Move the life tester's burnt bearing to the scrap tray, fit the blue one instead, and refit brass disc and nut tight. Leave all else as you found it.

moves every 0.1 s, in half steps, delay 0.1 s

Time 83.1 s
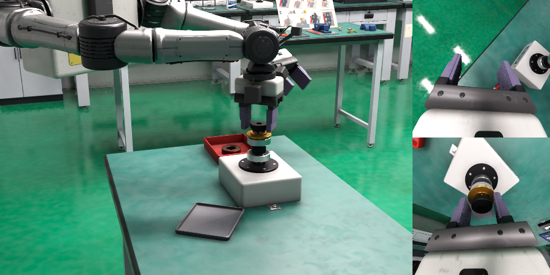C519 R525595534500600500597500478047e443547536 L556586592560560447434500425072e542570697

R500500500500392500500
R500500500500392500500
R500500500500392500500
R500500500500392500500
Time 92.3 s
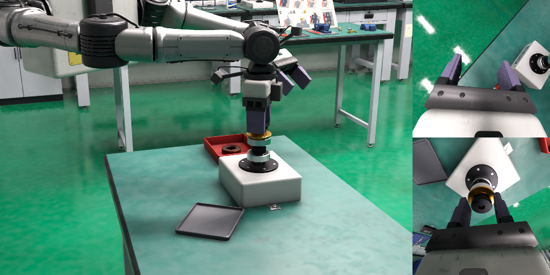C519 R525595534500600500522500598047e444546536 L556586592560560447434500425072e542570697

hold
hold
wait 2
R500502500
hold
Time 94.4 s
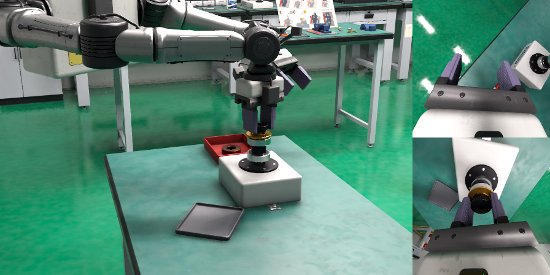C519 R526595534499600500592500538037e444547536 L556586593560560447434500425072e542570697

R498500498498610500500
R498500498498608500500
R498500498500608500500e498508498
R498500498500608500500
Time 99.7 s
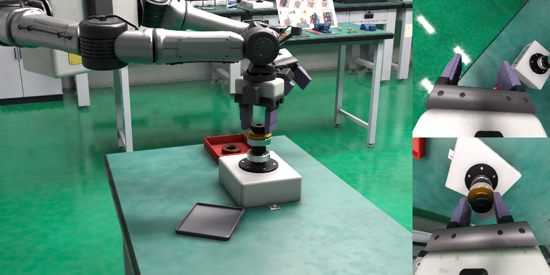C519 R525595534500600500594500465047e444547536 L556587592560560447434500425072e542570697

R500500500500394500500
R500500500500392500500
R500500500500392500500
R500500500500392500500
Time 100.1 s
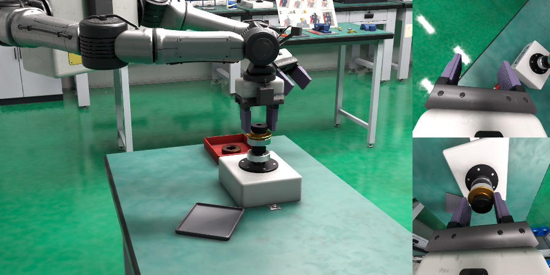C519 R525596534500600500590500544047e444547536 L556586592560560447434500425072e542570697

R500500500500402500500
R500500500500442500500
R500500500500482500500
hold
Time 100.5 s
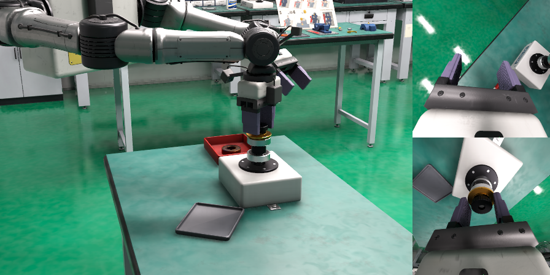C519 R525596534500600500561500579047e444547536 L556586592560560447434500425072e542570697

hold
R500500500500500500460
R500500500500500500460
R500500500500500500460
R500500500500500500460
R500500498500500500462
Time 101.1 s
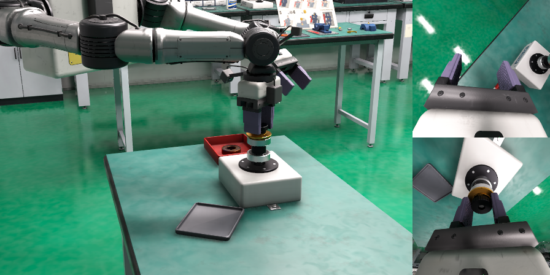C519 R525596534500600500561500580037e444547536 L556586593560560447434500425072e542570697

hold
R500500498500512500500
R500500498500550500500
R500500498500590500500
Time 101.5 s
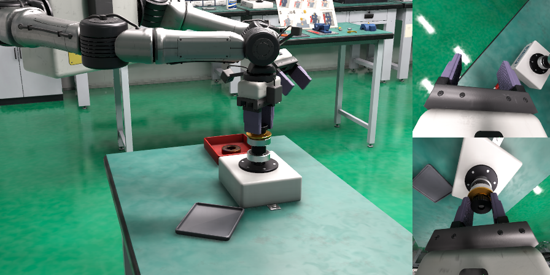C519 R525596534500600500567500574037e444547536 L556587593560560447434500425072e542570697

R500500498500606500500
R500500498500610500500
R500500498500610500500
R498500498500610500500
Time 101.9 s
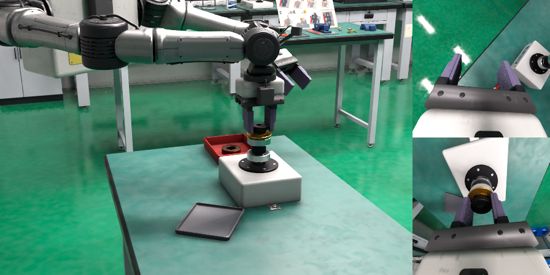C519 R526596534500600500600500505037e444547536 L556586593560560447434500425072e542570697

R498500498500610500500
R498500498500610500500e498510498
R498500498500610500500
R498500498500610500500
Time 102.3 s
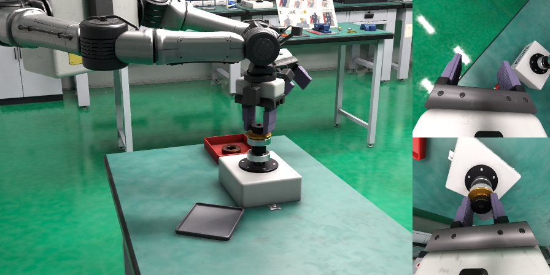C519 R526596534500600500571500430037e444548536 L557586593560560447434500425072e542570697

R496500499500610500500
R496500499500610500500
R496500499500610502500
R496500501500610502500
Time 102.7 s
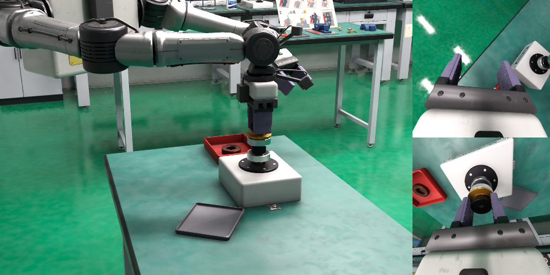C519 R526596534501600500497500400037e444549536 L557586592560560447434500425072e542570697

R496500501500610500500
R496500501500610500500
R496500501502610502500
R496500501502610502500
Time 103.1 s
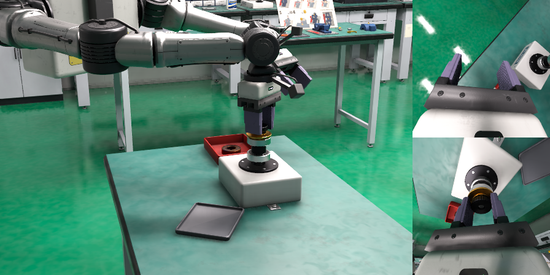C519 R526596533500600500424500434037e444549536 L557586592560560447434500425072e542570697

R496500501500610500500
R498500502500598500500
R498500502500560500500
hold
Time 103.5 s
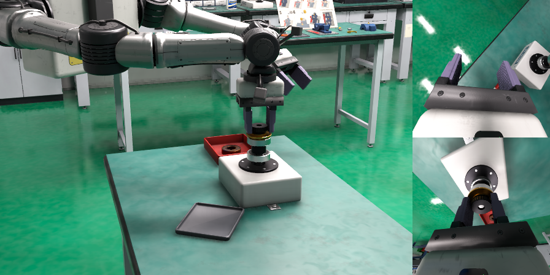C519 R526596533500600500400500503037e444549536 L556586592560560447434500425072e542570697

hold
R498500502502502500500
R498500502502514500500
R498500502500528500500
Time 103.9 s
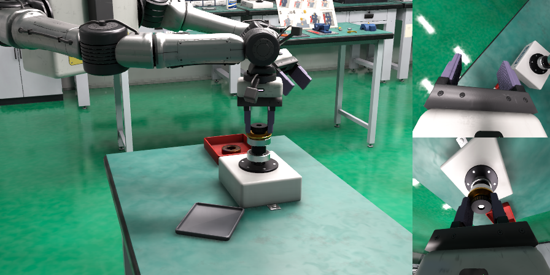C519 R526596533500600500400500509037e444550536 L556586592560560447434500425072e542570697

R498500502500536500500
R498500502500536500500
R498500502500536500500
R498500502500538500500
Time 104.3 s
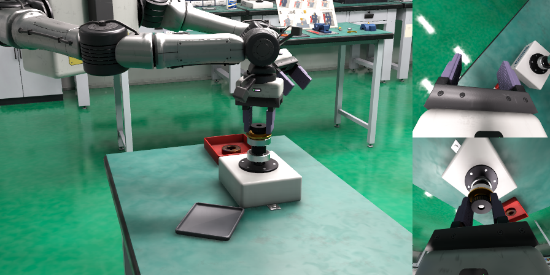C519 R526596533500600500406500535037e444550536 L556586592560560447434500425072e542570697

R498500502500538500500
R498498502500536500500
R498498502500538500500
R498500500500538500500
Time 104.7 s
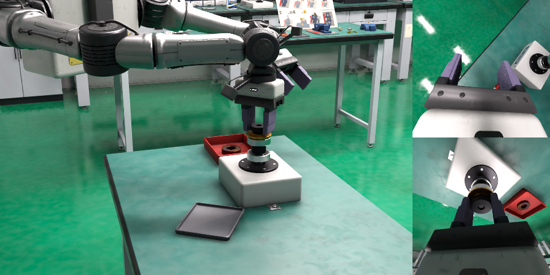C519 R526596534500600500419500559037e444550536 L557586592560560447434500425072e542570697

R498500500500538500500
R498500500500538500500
R498500500502538500500
R498500500502536500500
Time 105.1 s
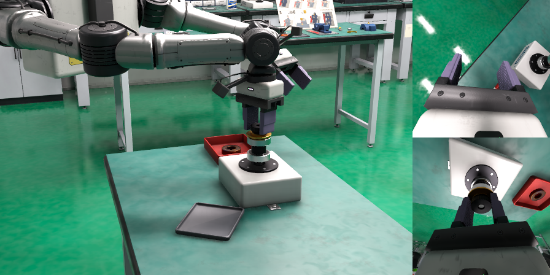C519 R526596534500600500438500579036e444550536 L556586592560560447434500425072e542570697

R500500500500500500500
hold
hold
hold
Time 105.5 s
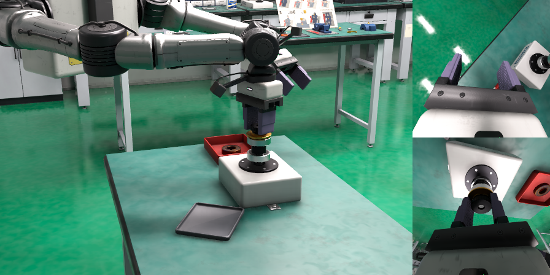C519 R525596534500600500441500580036e444550536 L556587592560560447434500425072e542570697

hold
R500500500500502500500
R500500500500514500500
R500500500500530500500
R500500500500540500500
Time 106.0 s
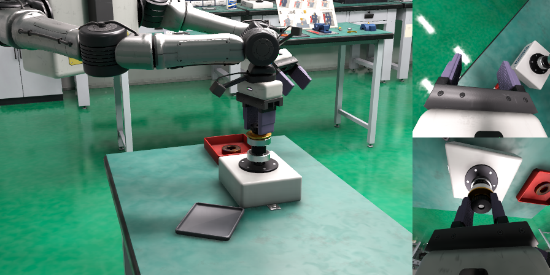C519 R526596534500600500448500585037e444550536 L556586592560560447434500425072e542570697

R500500500500540500500
R500500500500526500500
R500500500500512500500
hold
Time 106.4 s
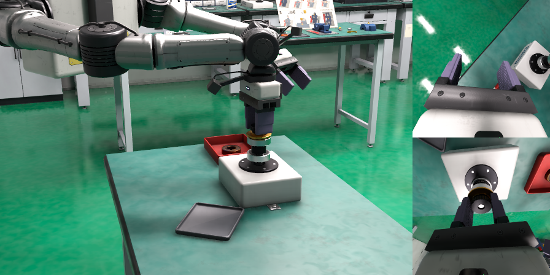C519 R526596534500600500464500593037e444550536 L556586592560560447434500425072e542570697

hold
R500500500500502500519
hold
hold
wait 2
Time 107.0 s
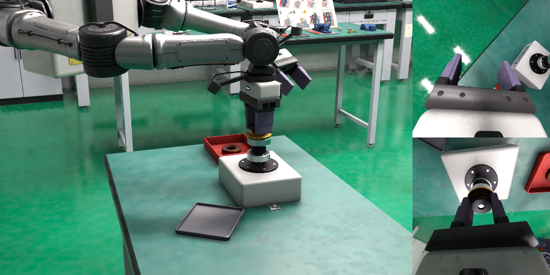C519 R526596534500600500464500593046e444550536 L556586592560560447434500425072e542570697

hold
R500496500
R500478500500498498500
R500460498497496496500
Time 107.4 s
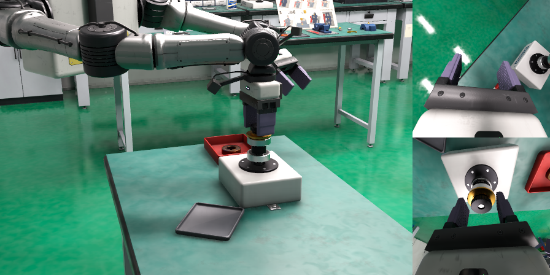C519 R526595534500600500465500594056e443549536 L556587592560560447434500425072e542570697

R497456494492488491500
R496460491487478484500
R491468485484474483500
R486470482484476483500
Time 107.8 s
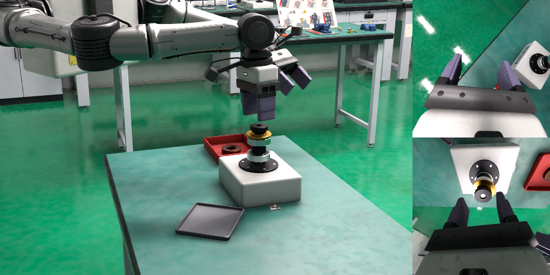C519 R525586532510599493454510588056e438545530 L556586592560560447434500425072e542570697

R484472479484476481500
R483476477482476483500
R481478475481476483500
R481480475479476484500
